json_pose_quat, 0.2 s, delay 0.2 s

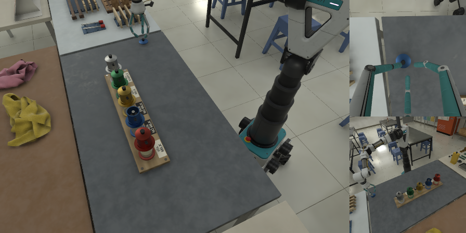R 226 -840 66, 0 0 -100, 81 59 1, 40, tips 0 -26 199, 24 13 199, -23 13 199. Base. Camera 998 184 860, -44 -44 -78, -69 73 -2
{"arm": {"position": [0.226, -0.840, 0.066], "rotation": [0.001, 0.455, 0.890, 0.003], "gripper": 0.040, "thumb": [0.000, -0.026, 0.199], "index": [0.024, 0.013, 0.199], "middle": [-0.023, 0.013, 0.199]}, "base": [0.000, 0.000, 0.000]}

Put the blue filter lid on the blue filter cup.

{"arm": {"position": [0.210, -0.853, 0.042], "rotation": [0.002, 0.455, 0.890, 0.000], "gripper": 0.041}}
